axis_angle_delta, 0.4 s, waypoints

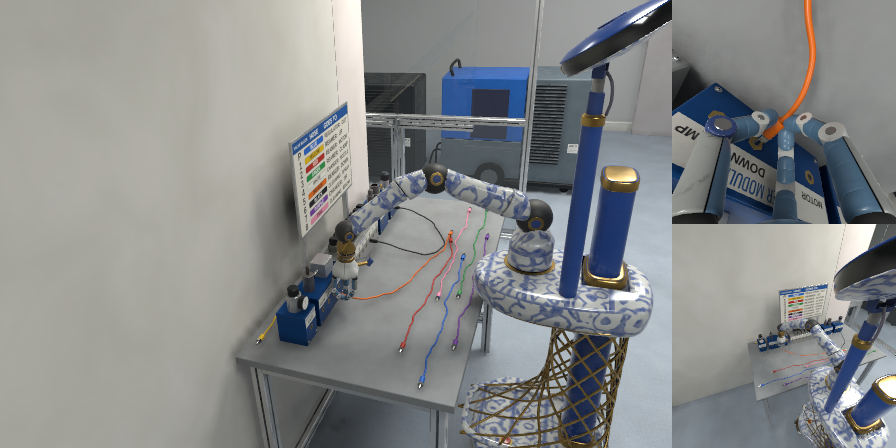R 633 224 871, 8 0 -100, -25 97 -2, 5, tips 0 -16 145, 4 6 145, -7 7 142. Base. Camera 21 1649 1928, 36 -82 -45, -93 -37 -7

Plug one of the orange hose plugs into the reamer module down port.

position: 0.2 0.0 0.4; rotation: 0.02 -1.00 -0.06 10.4; gripper: 3.0; thumb: 0.0 3.0 -1.9; index: -3.2 -2.2 -3.4; middle: 2.7 -1.8 -2.5
base: 0.0 0.0 0.0
